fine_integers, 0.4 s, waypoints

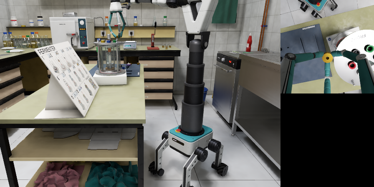R 430 -313 1099, -5 4 -100, 99 12 -4, 22, tips 0 -16 198, 15 9 199, -15 9 198. Base. Camera 1223 870 1157, -61 -74 -30, -77 64 0
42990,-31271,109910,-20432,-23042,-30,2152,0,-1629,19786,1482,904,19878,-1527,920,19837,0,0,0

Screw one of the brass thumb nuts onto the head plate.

46157,-28768,110915,-19354,-23916,-181,700,0,-110,19283,-688,-230,19063,626,-233,18944,5,37,1
